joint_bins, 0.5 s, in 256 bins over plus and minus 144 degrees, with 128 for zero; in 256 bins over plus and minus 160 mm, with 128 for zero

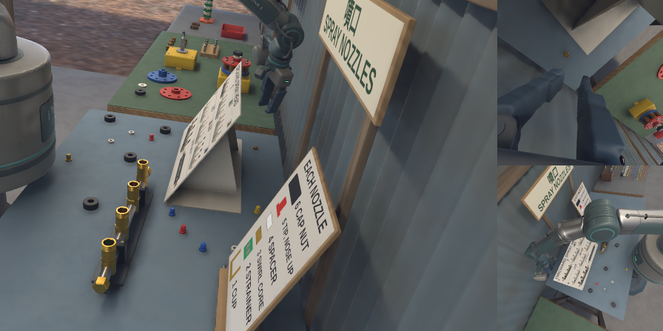R joints -9 72 51 19 56 -18, 758 182 978, -1 28 -96, -28 92 27, 27. Torso joints 373. Base. Camera 317 -1025 1460, 29 83 -48, 96 -24 16

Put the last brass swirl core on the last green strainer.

128 136 122 129 126 127 78 128 128 128 128
